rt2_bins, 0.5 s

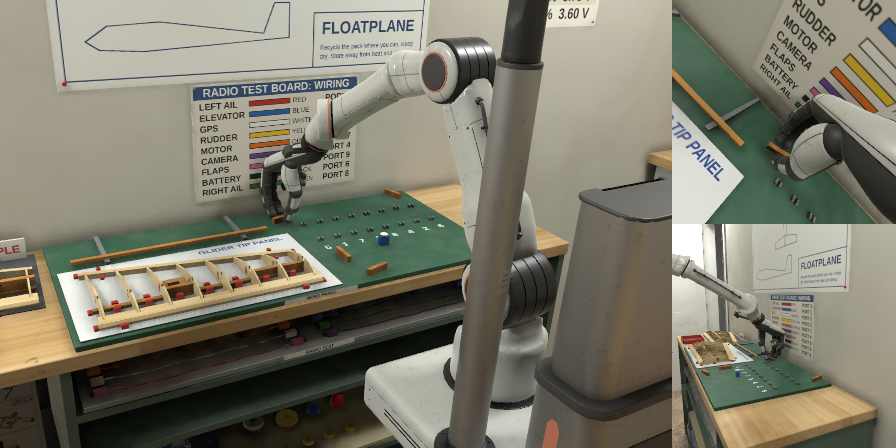R 737 92 37, 3 0 -100, 96 28 2, 22, tips 22 44 177, 33 88 178, 9 88 178, -14 57 94, -30 55 85. Camera -654 720 669, 80 -45 -40, -47 -88 4

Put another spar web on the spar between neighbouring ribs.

0 128 129 126 128 128 128 212 128 128 128 128 128 128 128 128 128 128 128 128 128 128 128
